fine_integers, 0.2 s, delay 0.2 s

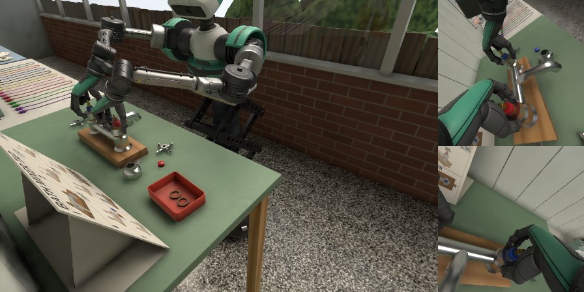R 617 -91 959, 0 1 -100, 96 -29 -1, 38, tips 14 19 124, 24 72 125, 6 73 125, -10 41 57, -21 40 52. L 618 88 959, 0 1 -100, -24 97 1, 38, tips 15 -19 124, 24 -72 125, 6 -71 125, -10 -41 57, -21 -41 52. Base. Camera 942 839 1380, -61 -56 -56, -66 75 -4
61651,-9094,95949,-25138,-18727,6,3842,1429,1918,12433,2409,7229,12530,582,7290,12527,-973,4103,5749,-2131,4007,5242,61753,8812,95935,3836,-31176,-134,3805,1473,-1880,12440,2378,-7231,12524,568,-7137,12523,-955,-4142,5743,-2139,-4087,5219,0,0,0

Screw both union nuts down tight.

61644,-9148,95996,-29345,-11300,129,2342,1670,3635,12045,2289,6381,12307,557,6304,12245,-1070,4243,5578,-2155,4163,5096,61598,8722,95961,-4771,-31053,-18,2312,1636,-3808,12035,2280,-6306,12338,580,-6324,12300,-1054,-4242,5643,-2141,-4173,5135,-1,1,1
